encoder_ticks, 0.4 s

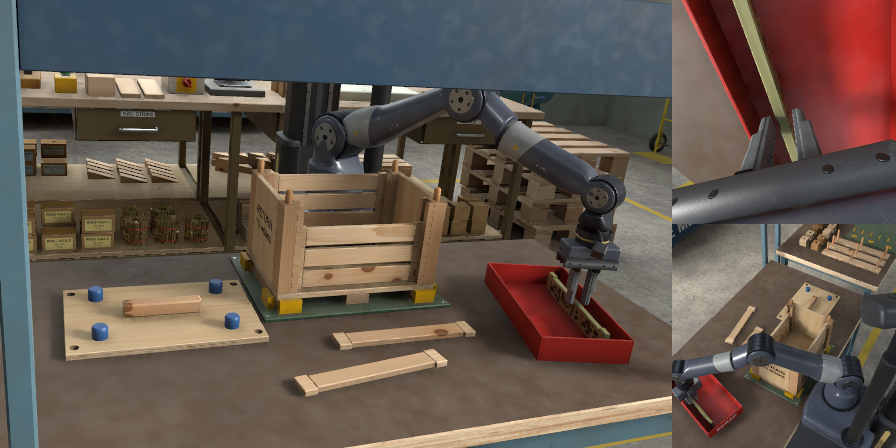R joints -32 70 37 0 73 -133, 605 343 48, -1 0 -100, -26 -97 0, 22. Torso joints 481. Base. Camera 1649 -642 635, -87 36 -34, 35 93 10
1683,2844,2474,2049,2876,536,22,481,0,0,2048

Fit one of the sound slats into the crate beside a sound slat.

1731,2751,2579,2049,2865,621,60,481,0,0,2048
